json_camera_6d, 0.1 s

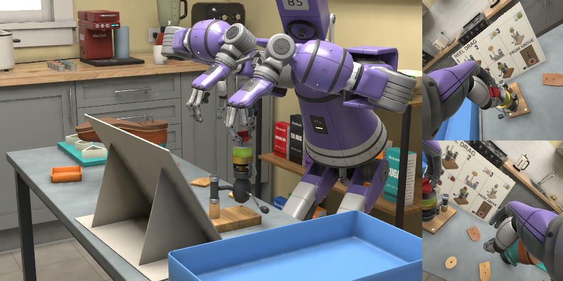R -5 -66 1693, 1 97 24, -87 12 -48, 46, tips 15 17 124, 24 77 125, 6 77 125, -10 40 66. L 74 -13 1522, 1 97 24, 79 -15 59, 24, tips 15 -26 124, 23 -65 125, 6 -65 125, -10 -41 57. Base. Camera 575, 0 -97 -24
{"right": {"position": [-0.005, -0.066, 1.693], "rotation": [0.492, 0.207, -0.846, -0.871, 0.123, -0.477], "gripper": 0.046, "thumb": [0.015, 0.017, 0.124], "index": [0.024, 0.077, 0.125], "middle": [0.006, 0.077, 0.125], "ring": [-0.010, 0.040, 0.066]}, "left": {"position": [0.074, -0.013, 1.522], "rotation": [-0.612, -0.187, 0.769, 0.791, -0.154, 0.592], "gripper": 0.024, "thumb": [0.015, -0.026, 0.124], "index": [0.023, -0.065, 0.125], "middle": [0.006, -0.065, 0.125], "ring": [-0.010, -0.041, 0.057]}, "base": [0.000, 0.000, 0.000]}

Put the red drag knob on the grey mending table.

{"right": {"position": [-0.005, -0.066, 1.693], "rotation": [0.492, 0.207, -0.846, -0.870, 0.123, -0.477], "gripper": 0.046, "thumb": [0.015, 0.017, 0.124], "index": [0.024, 0.077, 0.126], "middle": [0.006, 0.077, 0.125], "ring": [-0.010, 0.040, 0.065]}, "left": {"position": [0.074, -0.029, 1.518], "rotation": [-0.632, -0.183, 0.753, 0.775, -0.159, 0.612], "gripper": 0.009, "thumb": [0.016, -0.040, 0.121], "index": [0.023, -0.058, 0.124], "middle": [0.006, -0.058, 0.123], "ring": [-0.010, -0.041, 0.057]}, "base": [0.000, 0.000, 0.000]}
